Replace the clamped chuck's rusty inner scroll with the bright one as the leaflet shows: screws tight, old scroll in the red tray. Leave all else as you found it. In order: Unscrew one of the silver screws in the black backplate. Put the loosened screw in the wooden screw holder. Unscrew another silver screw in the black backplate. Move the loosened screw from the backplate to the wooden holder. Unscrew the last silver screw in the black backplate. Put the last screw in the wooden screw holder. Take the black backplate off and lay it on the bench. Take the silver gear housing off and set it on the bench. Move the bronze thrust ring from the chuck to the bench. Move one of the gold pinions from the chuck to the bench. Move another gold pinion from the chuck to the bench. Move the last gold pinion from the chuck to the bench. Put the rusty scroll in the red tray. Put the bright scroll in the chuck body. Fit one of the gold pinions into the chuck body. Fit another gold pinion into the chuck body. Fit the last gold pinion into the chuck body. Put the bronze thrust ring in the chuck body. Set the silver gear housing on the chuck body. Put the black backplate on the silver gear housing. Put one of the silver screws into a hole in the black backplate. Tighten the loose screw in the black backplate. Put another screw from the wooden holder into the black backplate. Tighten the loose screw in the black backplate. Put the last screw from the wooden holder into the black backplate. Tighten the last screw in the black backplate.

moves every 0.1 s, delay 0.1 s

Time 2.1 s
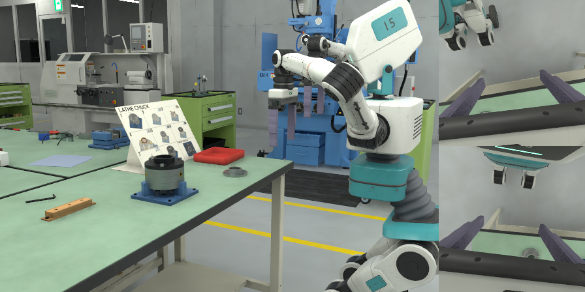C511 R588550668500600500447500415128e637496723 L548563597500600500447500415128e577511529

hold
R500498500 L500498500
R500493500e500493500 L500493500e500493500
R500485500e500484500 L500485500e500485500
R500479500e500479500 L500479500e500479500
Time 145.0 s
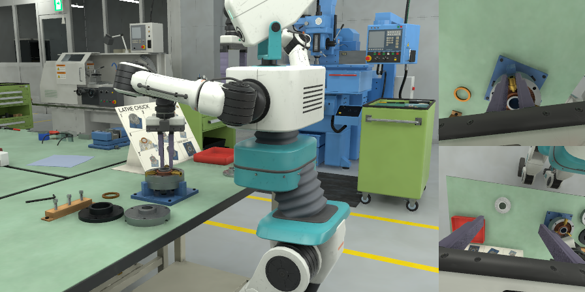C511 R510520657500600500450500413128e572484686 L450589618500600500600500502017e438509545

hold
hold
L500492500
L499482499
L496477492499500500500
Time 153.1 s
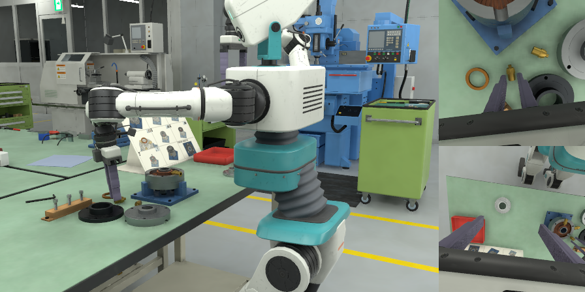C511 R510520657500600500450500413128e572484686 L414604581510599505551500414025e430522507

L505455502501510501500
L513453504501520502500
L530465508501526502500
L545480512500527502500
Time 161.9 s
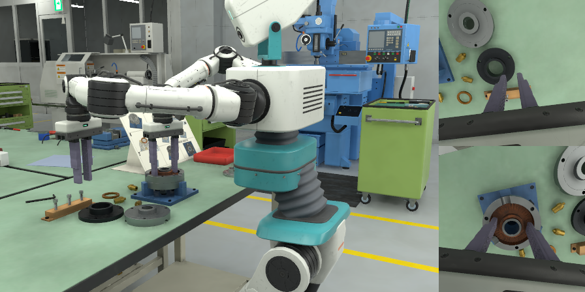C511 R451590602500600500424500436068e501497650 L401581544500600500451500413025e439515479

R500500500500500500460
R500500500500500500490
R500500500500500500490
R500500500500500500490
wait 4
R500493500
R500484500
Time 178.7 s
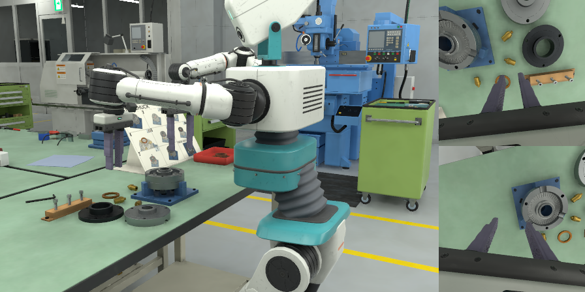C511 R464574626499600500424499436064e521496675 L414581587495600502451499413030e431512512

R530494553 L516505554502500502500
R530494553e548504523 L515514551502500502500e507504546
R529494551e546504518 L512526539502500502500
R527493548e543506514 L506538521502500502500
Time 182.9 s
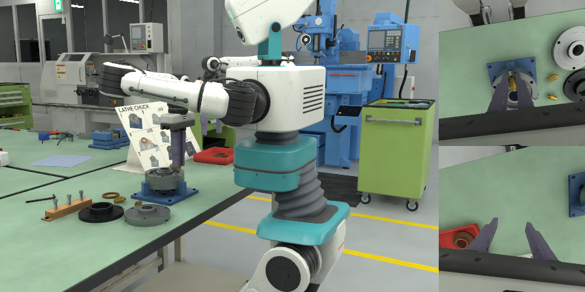C511 R488568670500600500423500436064e560502693 L463583594499600501451500413017e432509526

hold
hold
L500502501
L500504501
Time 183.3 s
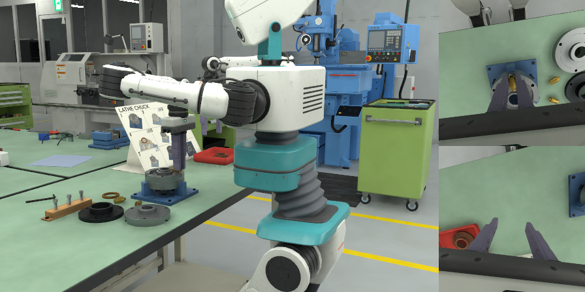C511 R489568669500600500424500436064e560502693 L464585594500600500451500413017e432510526

L500506501
L500506501
L500507500
L500507500
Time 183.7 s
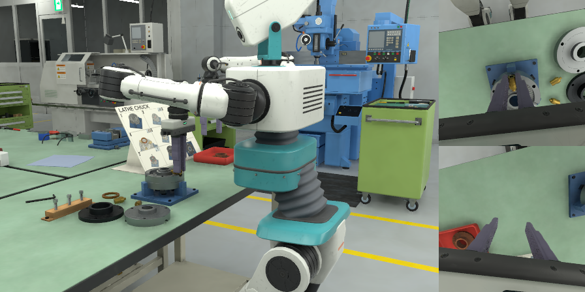C511 R488568669500600500424500436064e560502693 L464587595500600500451500413017e432511527

hold
hold
L500501500500500500510
L500501500500500500508
hold
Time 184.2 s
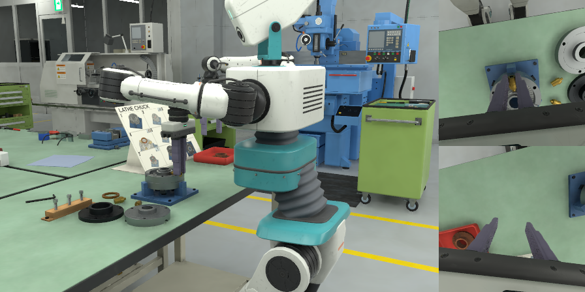C511 R489568669500600500423500436064e560502693 L464588595499600500451500413017e432512527

hold
L500500499
L500492499
L498484499500498499500
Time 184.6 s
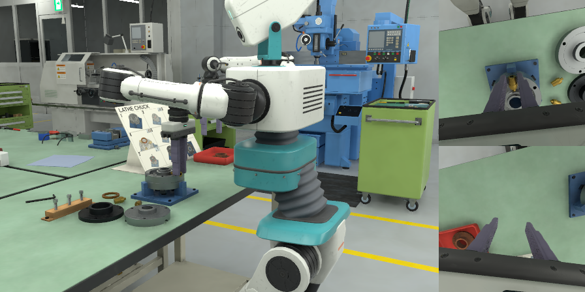C511 R489568669500600500423500436064e560502693 L464589595499600500451500413025e432512527

L485481497500490499500
L470483492501481498505
L454490488501475497500e498496469
L443497485501473497500
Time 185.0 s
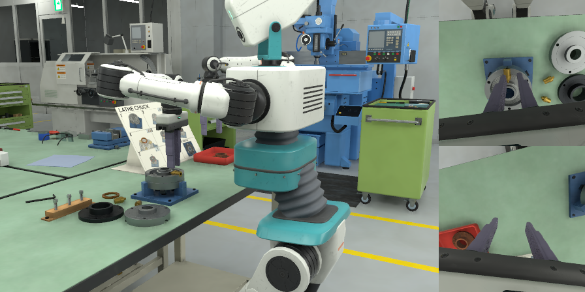C511 R489568670500600500423500436064e560502693 L457581593501600501465501406025e432509521

L439500484500472497500
L439501483500471497500
L440505484500471497500
L444513485499471497500
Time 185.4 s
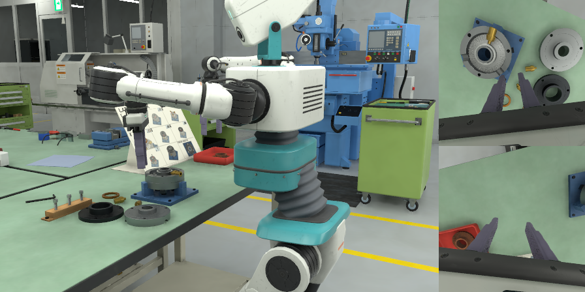C511 R488568669500600500423500436064e560502694 L432581586506600503507503400030e431511509

L460530489499472497500
L479544495499476498500
L492543498499485499500
L498533500500494500500
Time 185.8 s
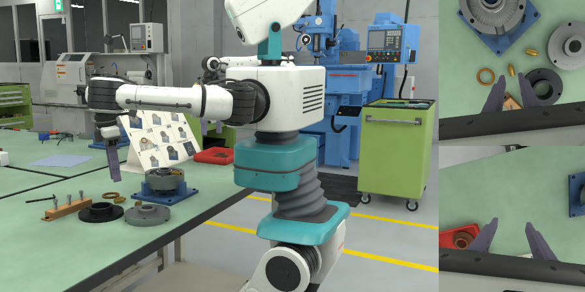C511 R488568669500600500423500436064e560502694 L414592581510599505546500411030e431518507

L500518501
hold
hold
hold
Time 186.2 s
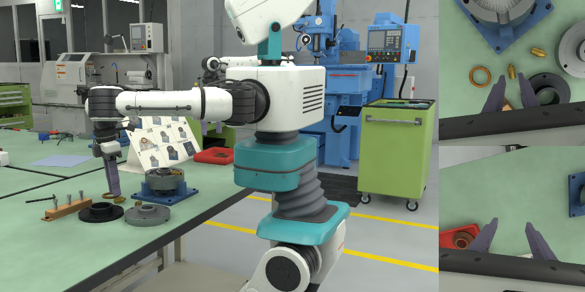C511 R488568669500600500424500436064e560502693 L414601581510599506551500414030e430522507

L500509500e500500502
L500517500500499500500
L500514500
L500508500
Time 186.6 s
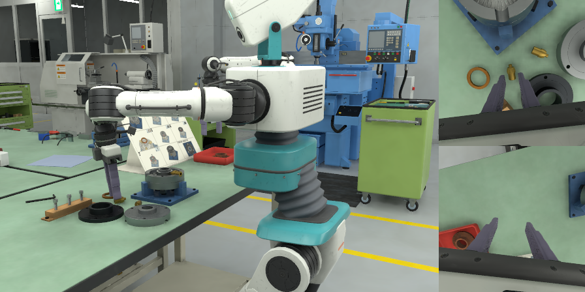C511 R489568669500600500424500436064e560502693 L414605581510599505552500414030e430523508

hold
L500501500
L500500500500500500470
hold
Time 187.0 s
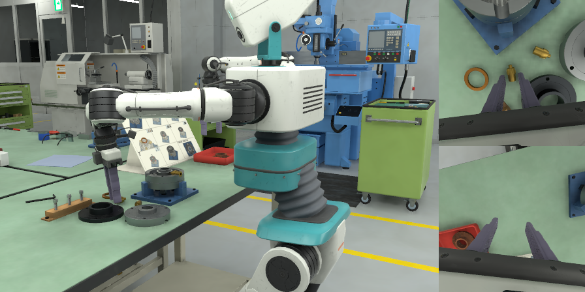C511 R488568669500600500424500436064e560502693 L414607581510599506552500414030e430524508

L500501500
hold
hold
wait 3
L500493500
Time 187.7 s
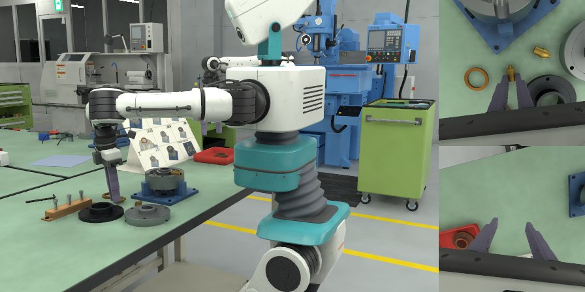C511 R489568669500600500424500436064e560502693 L414607581510599506552500414017e430524508

L500484500
L500471500
L501461500
L505452503499500501500
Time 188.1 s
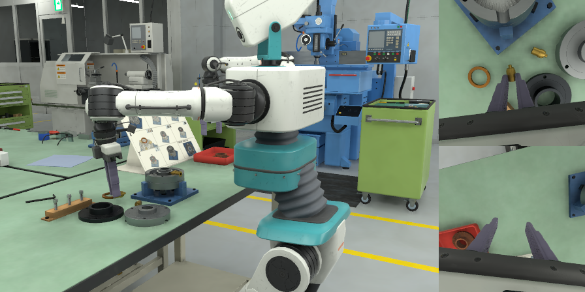C511 R488568669500600500424500436064e560502693 L414600581509599506552500414017e431521507

L511450507498500503500
L527462515497501504500
L541479522497501504500e502480519
L546492525497500504500
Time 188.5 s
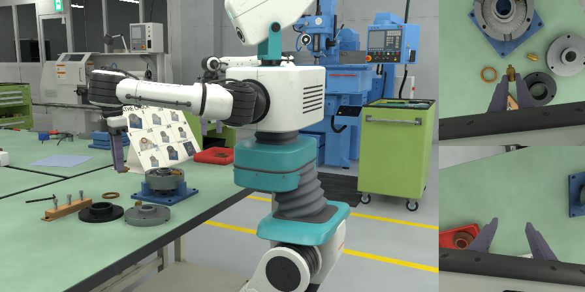C511 R488568669500600500423500436064e560502693 L420581584505600504551500414017e431512509

L542500523498500503500
R500500500 L527511515499500502500
L512518507
L504514502
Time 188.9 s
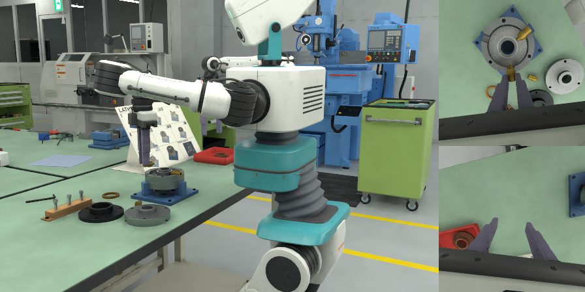C511 R489568670500600500423500436064e560502693 L437582594499600500551500414017e432509520

hold
hold
hold
L500502500
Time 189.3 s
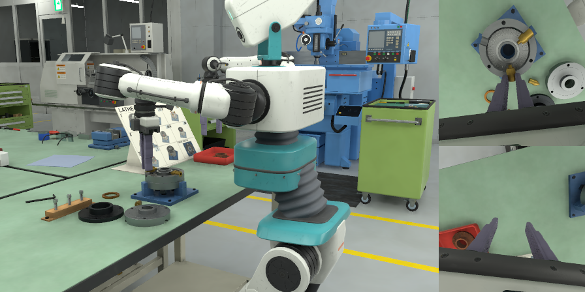C511 R489568669500600500424500436064e560502693 L437585594500600500551500414017e432509520

L500504501
L501506501
L500507500
L500507499
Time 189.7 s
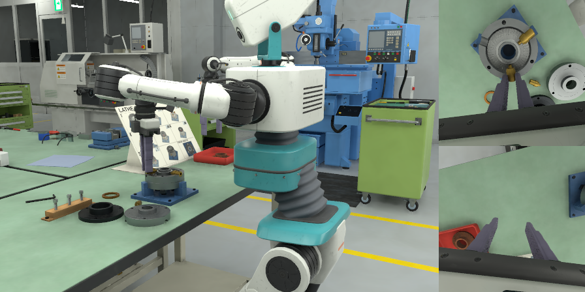C511 R489568670500600500423500436064e560502693 L438587594500600500551500414017e431510520

L500506500
L500504500
hold
hold
L500501500500500500510
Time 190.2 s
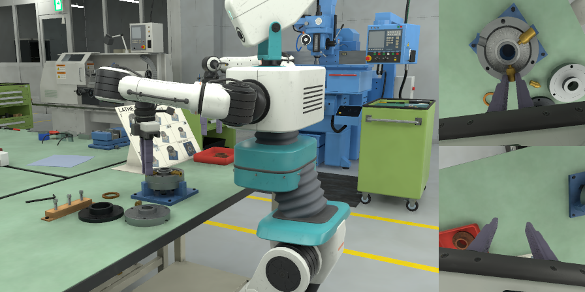C511 R489568669500600500423500436064e560502693 L437588594500600500551500414017e431511520

L500501500500500500508
hold
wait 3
L500496500
L500488500499499500500
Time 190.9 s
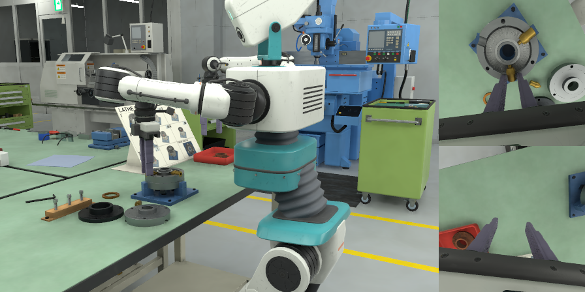C511 R489568669500600500423500436064e560502693 L437589594500600500551500414025e431511520

L498482493498489501505
L495481479497473501500
L492490466496461501500
L491505459495456501500e501495472
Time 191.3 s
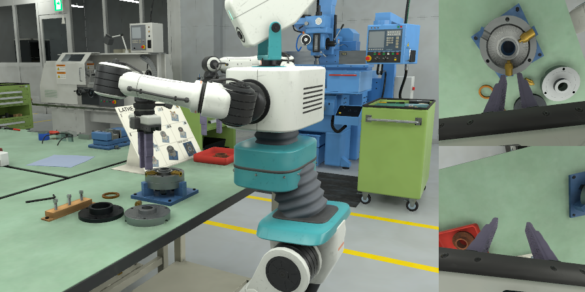C511 R489568670500600500424500436064e560502693 L436581588499600497573498431025e432507514

L493522465495455502500
L496537479495455504500
L498542491496465503500
L499536497497481502500
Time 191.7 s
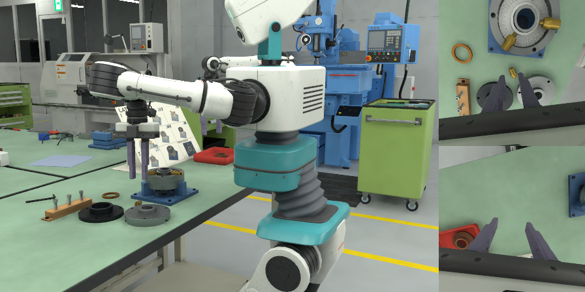C511 R489568669500600500424500436064e560502694 L434590576500600490599498484030e432509509

L500524499499493501500
L500510500
L500502500
hold
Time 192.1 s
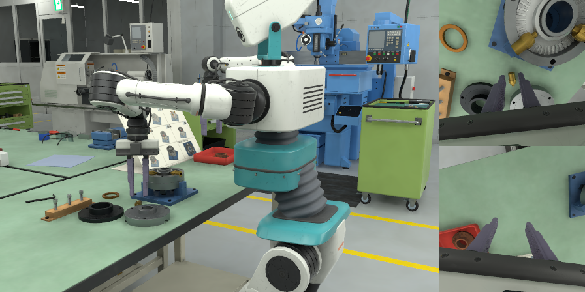C511 R489568669500600500423500436064e560502694 L433601575500599488600500502030e431514511

hold
L500509499500501500500
L500517499
L500515499
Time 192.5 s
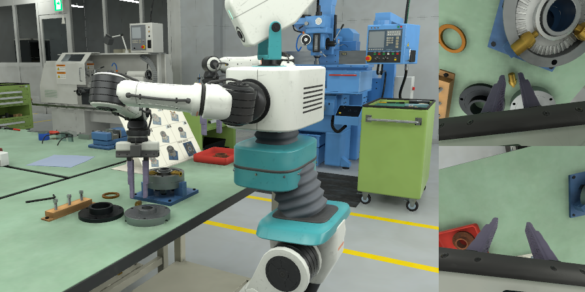C511 R489568669500600500423500436064e560502694 L433604575500599488600500501030e431515511

L500508500
hold
hold
L500500500500500500470
hold
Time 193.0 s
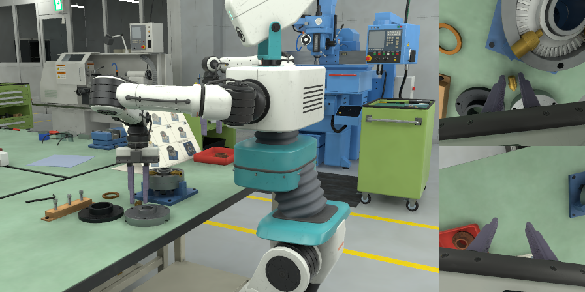C511 R489568669500600500423500436064e560502694 L433607575500599488600500501030e430517512

L500501500
hold
hold
hold
L500493500
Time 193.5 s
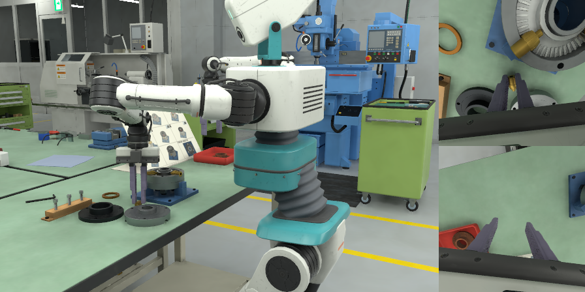C511 R489568669500600500424500436064e560502694 L433607575500599488600500501017e430517512

L500483500
L500469500
L501459502e503478496
L503451508501500500500e504474500
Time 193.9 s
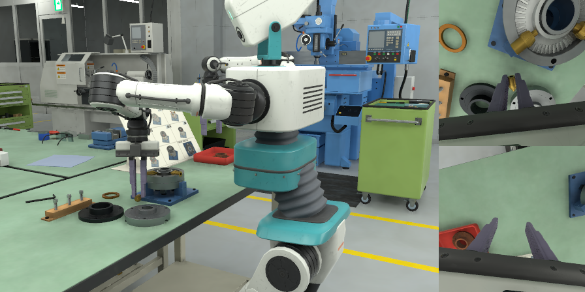C511 R489568669500600500424500436064e560502694 L433600575500599488600500501017e431514510

L507449518503500500500
L514464535503500500500
L520482550503500500500
L524495557503500500500
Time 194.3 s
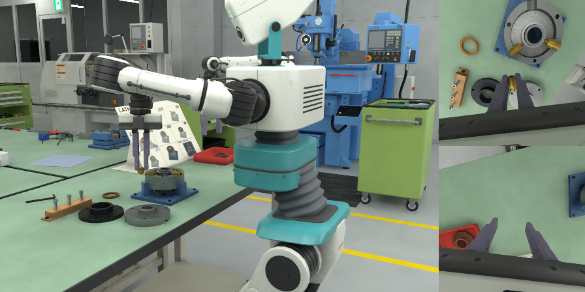C511 R489568669500600500424500436064e560502694 L437580583500600492600500501017e432504514

L524499558504500500500
L522500555504500500500e512499547
L520502549504499500500
L513512533504499500500
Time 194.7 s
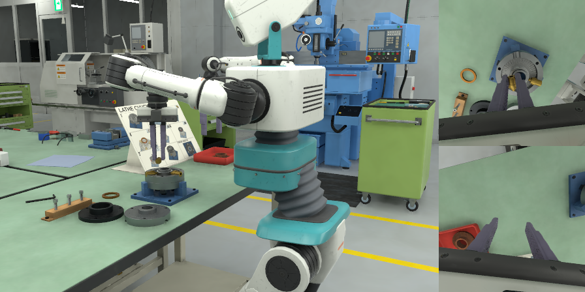C511 R489568669500600500424500436064e560502694 L447579608500600496600500501017e436504537

L505519515
L500515504
L500505501
hold
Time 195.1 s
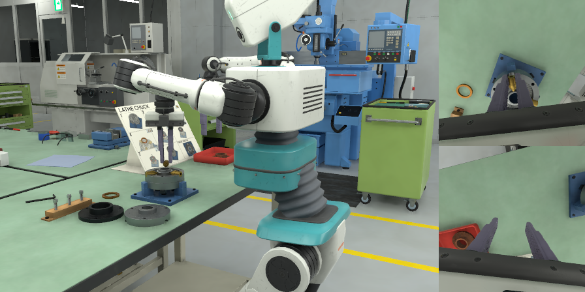C511 R488568669500600500424500436064e560502693 L450585617501600499600499502017e438507544

hold
L499502500
L500504500
L500506500
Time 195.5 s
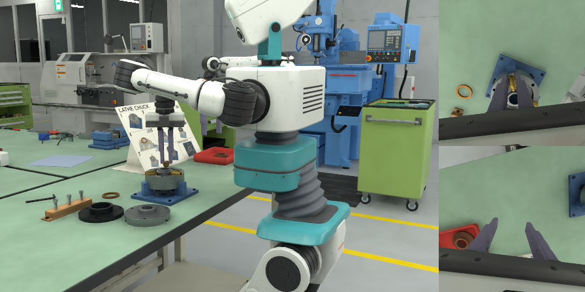C511 R489568669500600500424500436064e560502693 L450585617500600499600500502017e438507544

L500506500
L500507500
L500506499
L500504499
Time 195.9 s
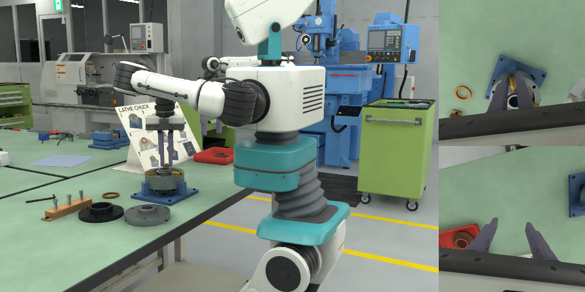C511 R489568669500600500423500436064e560502693 L450588617500600499600500502017e438509545

L500501500
hold
hold
L500501500500500500510
L500501500500500500508
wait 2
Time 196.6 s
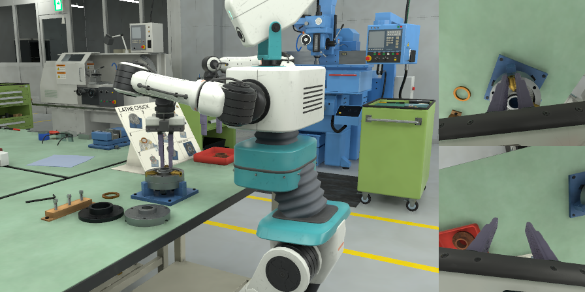C511 R489568669500600500423500436064e560502694 L450589617500600499600500502017e438509545

hold
hold
L500496500
L500488500
L492482497501500500540
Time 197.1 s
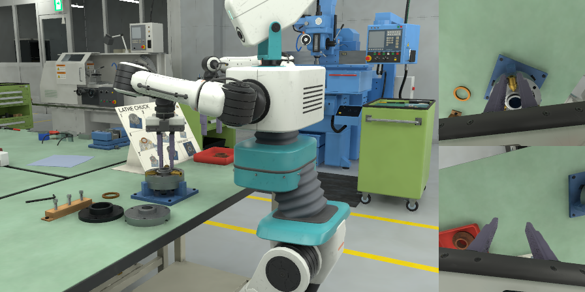C511 R489568669500600500424500436064e560502693 L450588617500600499600500502025e438509545

L479481492500500500540
L463486487500500500540
L449493482500500500540
L442499479500500500520
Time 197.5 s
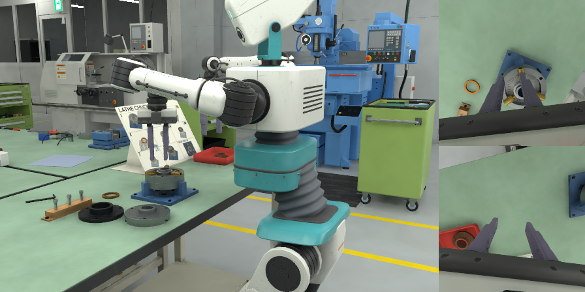C511 R489568670500600500424500436064e560502694 L439580613500600500600500502057e435507537

L440501478
L442506479
L446516480
L459531484
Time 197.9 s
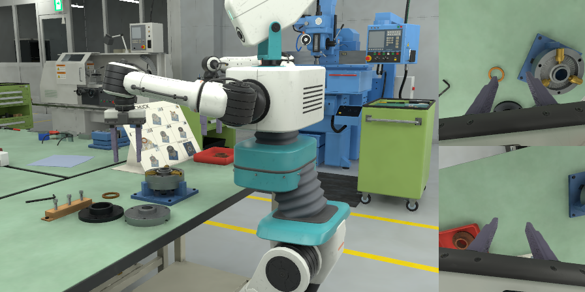C511 R489568669500600500424500436064e560502694 L416581605501600500600499502066e433509532

L478545492
L493548498
L499540501
L500525501
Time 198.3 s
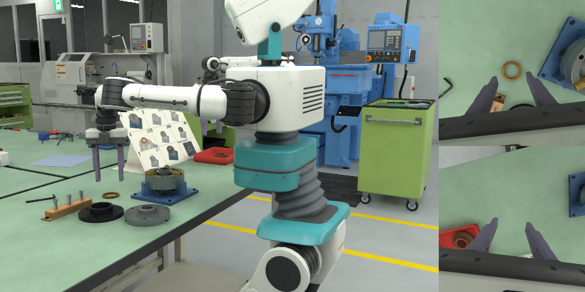C511 R489568669500600500423500436064e560502694 L404598600501600499600499502066e432519532

L501511501
hold
hold
hold
